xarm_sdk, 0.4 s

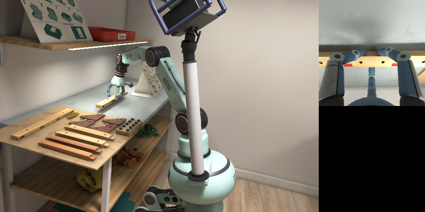R 525 -310 45, 14 1 -99, 49 87 8, 46, tips 0 -29 145, 24 12 145, -32 18 147. Base. Camera -146 1157 534, 23 -92 -31, -95 -28 12
arm.set_servo_cartesian([524.8, -310.2, 45.4, 175.5, 6.7, 150.2])
arm.set_gripper_position(273)
arm.move_thumb(0.0, -29.0, 144.9)
arm.move_index(24.0, 11.5, 144.8)
arm.move_middle(-31.9, 18.2, 146.7)
base.move(0.0, 0.0, 0.0)

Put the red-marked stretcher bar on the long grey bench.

arm.set_servo_cartesian([526.6, -312.3, 28.4, 175.7, 6.9, 150.2])
arm.set_gripper_position(185)
arm.move_thumb(0.0, -26.0, 143.9)
arm.move_index(18.0, 12.9, 143.5)
arm.move_middle(-20.6, 11.2, 143.0)
base.move(0.0, 0.2, 0.0)
